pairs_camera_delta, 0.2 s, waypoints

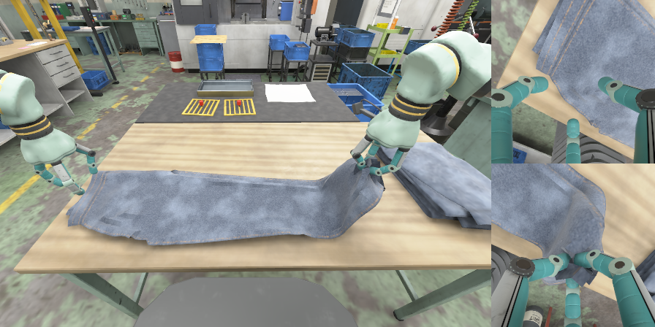R 303 6 487, -4 70 71, 100 2 3, 7, tips 0 -11 144, 10 4 143, -11 6 143. L -450 45 522, 0 75 66, 39 -61 69, 70, tips 0 43 147, 37 -21 147, -37 -21 147. Base. Head 0 41. Camera 519, 0 -75 -66

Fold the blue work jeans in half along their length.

R: position x=-45 y=-17 z=-15 rotation rx=+1.9 ry=+3.3 rz=-3.8 grip=+2 thumb thumb_x=+0 thumb_y=+18 thumb_z=-11 index index_x=-22 index_y=-11 index_z=-16 middle middle_x=+24 middle_y=-13 middle_z=-18 | L: position x=+0 y=+0 z=+0 grip=+1 thumb thumb_x=+0 thumb_y=-1 thumb_z=-1 index index_x=+0 index_y=+0 index_z=+0 middle middle_x=+0 middle_y=+0 middle_z=+0 | base forward=+0 left=+0 turn_left=+0.0
